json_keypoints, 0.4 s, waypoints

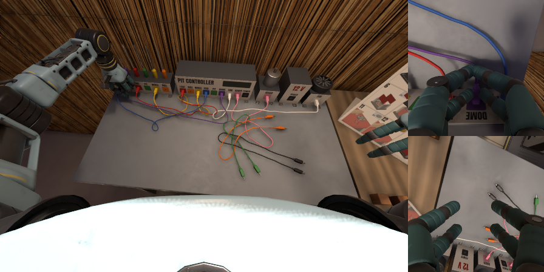R 258 -422 214, 0 0 -100, -30 96 0, 40, tips 18 -28 131, 19 28 131, -19 28 131, -19 -29 131. L 586 344 43, 1 1 -100, 9 100 1, 0, tips 18 2 128, 19 -6 133, -19 -10 130, -19 11 130. Base. Head 0 63. Camera 111 0 543, 45 0 -89, 0 -100 0
{"right": {"points": [257.2, -421.7, 334.3, 266.6, -450.3, 214.3, 248.8, -393.1, 214.3], "thumb": [18.4, -28.3, 130.9], "index": [18.6, 27.7, 131.1], "middle": [-18.6, 28.3, 131.2], "ring": [-18.6, -28.6, 130.8]}, "left": {"points": [585.0, 343.1, 162.6, 586.8, 353.8, 42.7, 584.9, 333.9, 42.6], "thumb": [18.2, 1.5, 128.4], "index": [18.6, -5.7, 132.9], "middle": [-18.6, -9.6, 129.8], "ring": [-18.6, 10.9, 130.1]}, "base": [0.0, 0.0, 0.000], "head": [-0.001, 1.101]}

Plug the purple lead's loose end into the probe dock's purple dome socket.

{"right": {"points": [260.4, -421.7, 333.6, 269.6, -450.4, 213.6, 251.7, -392.8, 213.6], "index": [18.6, 28.0, 131.1], "middle": [-18.6, 28.4, 131.5], "ring": [-18.6, -29.1, 130.6]}, "left": {"points": [581.6, 343.5, 161.1, 583.9, 354.1, 41.2, 582.0, 334.2, 41.1], "thumb": [18.3, -31.8, 100.0], "index": [18.6, 45.3, 72.6], "middle": [-18.6, 36.6, 82.0], "ring": [-18.6, -36.3, 82.2]}, "base": [0.6, 0.0, -0.001]}
